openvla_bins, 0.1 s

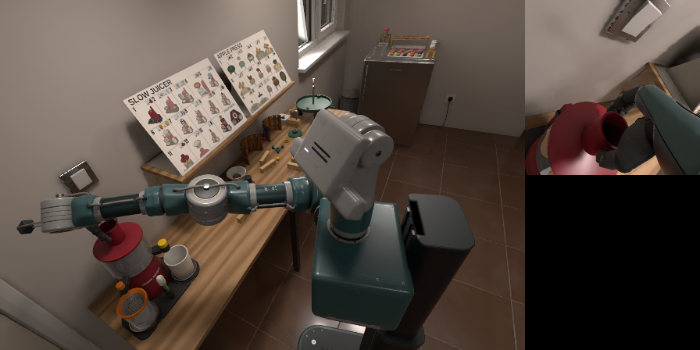R -460 161 795, 13 71 69, -23 -66 72, 53, tips 13 11 124, 24 78 125, 6 78 125, -11 43 55, -22 42 51. Base. Camera 1661, -12 -77 -63

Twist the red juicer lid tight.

128 127 127 128 128 128 148 128 127 128 128 128 128 128 128 128 128 128 128 128 128 128 128 128 128
